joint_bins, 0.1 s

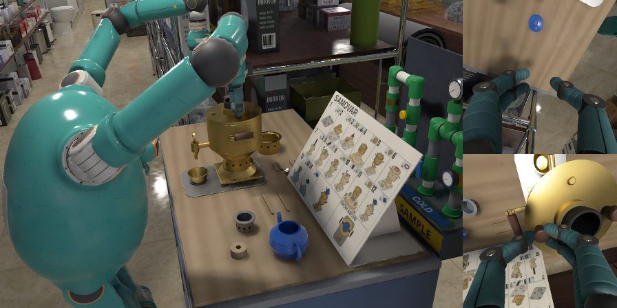R joints 132 55 -93 98 125 -80 -6, 425 -55 261, 6 12 -99, 30 95 13, 12, tips 0 -15 145, 12 14 146, -12 15 147. L joints 126 80 -93 95 -62 98 -131, 442 297 272, 0 0 -100, -99 -15 0, 30, tips 0 24 146, 12 -23 147, -12 -23 146. Torso joints 477. Base. Camera -4 -1137 727, 31 83 -46, 92 -38 -7

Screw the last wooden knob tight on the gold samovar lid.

134 126 121 129 128 131 170 0 128 128 128 128 128 128 128 128 128 128 128 128 128 128 128 128 61 128 128 128 128 128 128 128 128 128 128 128 128 128
